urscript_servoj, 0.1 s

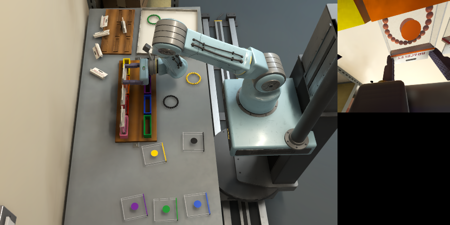R joints -4 55 -29 135 123 126 -23, 580 -117 109, 100 0 0, 0 100 0, 69. Torso joints 493. Base. Camera 442 833 1281, -2 -53 -85, -100 3 0
servoj([-0.0774, 0.9661, -0.5034, 2.3479, 2.1444, 2.2073, -0.4071])
rq_move(12)
set_torso([0.493])
set_base([0.000, 0.000, 0.0000])

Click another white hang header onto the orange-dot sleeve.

servoj([-0.0775, 0.9704, -0.5024, 2.3493, 2.1459, 2.2077, -0.4096])
rq_move(46)
set_base([0.000, 0.000, -0.0001])
